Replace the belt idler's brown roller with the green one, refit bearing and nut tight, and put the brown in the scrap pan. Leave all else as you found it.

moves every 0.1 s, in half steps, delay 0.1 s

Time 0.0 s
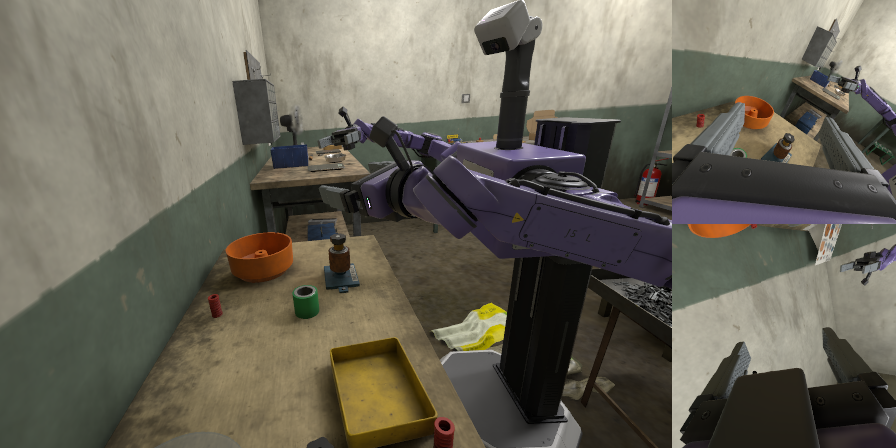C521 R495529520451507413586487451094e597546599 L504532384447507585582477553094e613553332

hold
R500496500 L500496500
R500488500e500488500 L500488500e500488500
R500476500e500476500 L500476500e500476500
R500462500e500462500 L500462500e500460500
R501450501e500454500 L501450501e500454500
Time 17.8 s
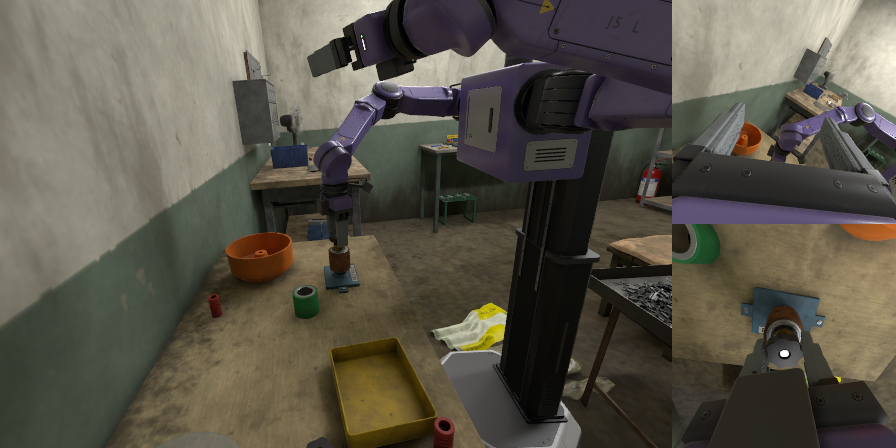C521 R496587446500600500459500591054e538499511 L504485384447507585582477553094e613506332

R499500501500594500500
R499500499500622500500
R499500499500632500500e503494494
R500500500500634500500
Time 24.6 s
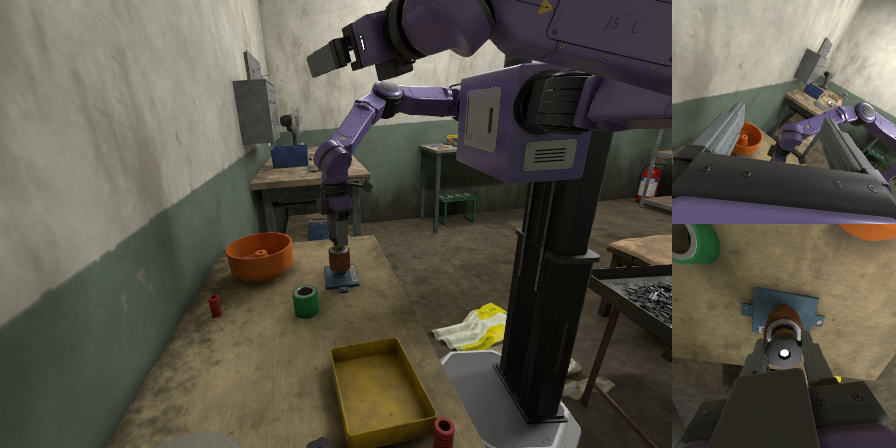C521 R496587446500600500458500591043e538499511 L504485384447507585582477553094e612506332

R501492501500518500500
R501492501500554500500
R501500501500594500500
R500502500500622500500
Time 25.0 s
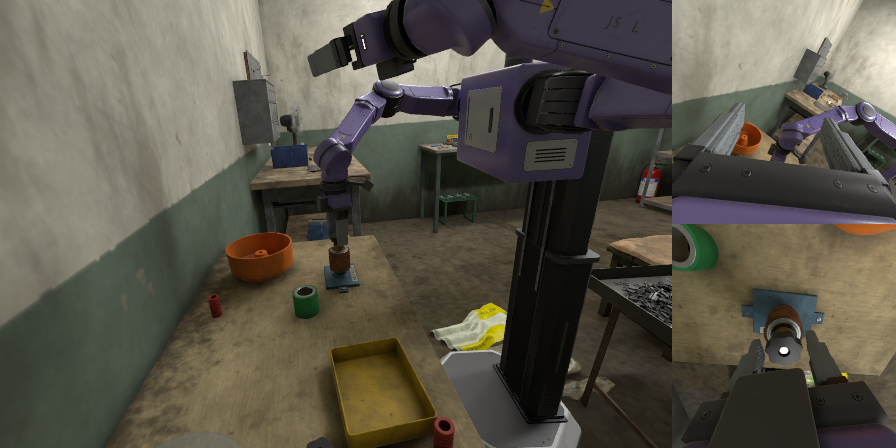C521 R496586446500600500468500595055e538498511 L504485384447507585582477553094e612506332

R500504500500632500500
R501502501499632499500e500496497
R501502501500634500500
R500500500500634500500
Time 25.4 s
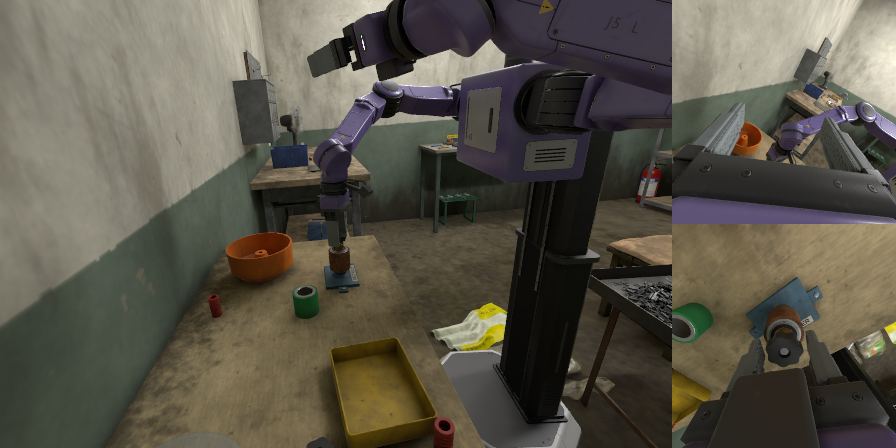C521 R496586446500600500541500591055e538498511 L504485384447507585582477553094e612506332

R500502500500634500500
R500500500500634500500
R500500500500634500500
R501500501500634500500e501492493
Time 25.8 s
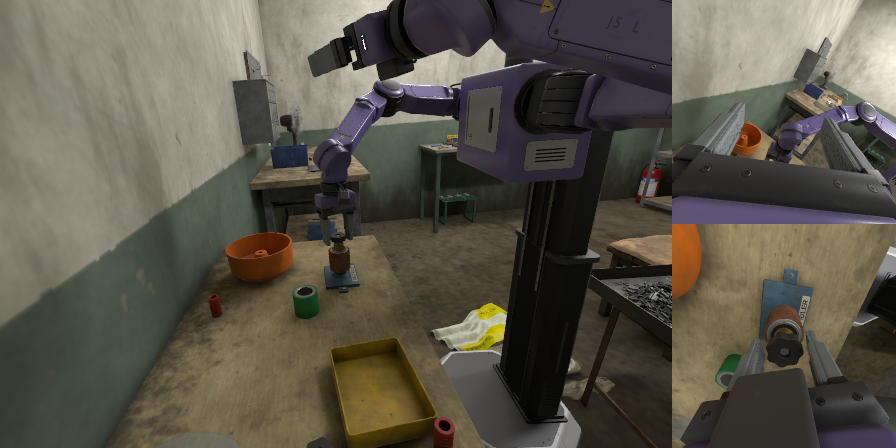C521 R496586446500600500597500523055e539498510 L504485384447507585582477553094e613506332

R501500501500634500500
R500500500500634500500
R500500500500634500500
R500500500500634500500
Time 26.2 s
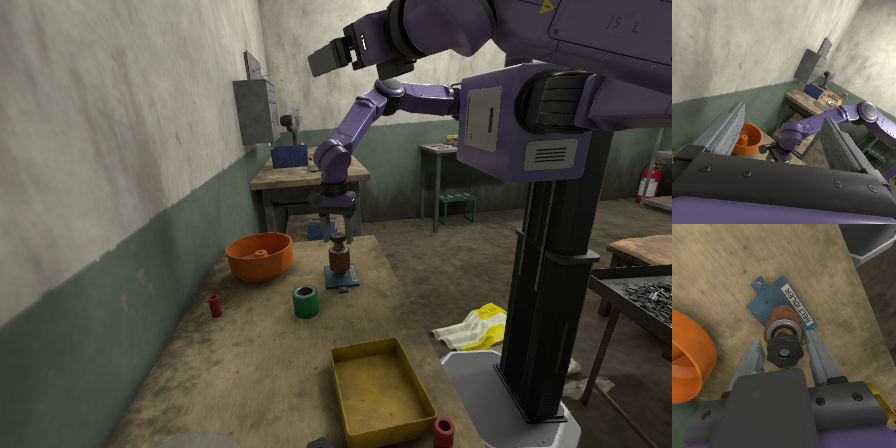C521 R496586446501600500589500455055e539497510 L504485384447507585582477553094e613506332

R500500500500634500500
R500500500500634500500e504490493
R500500500500634500500
R501500501500634500500
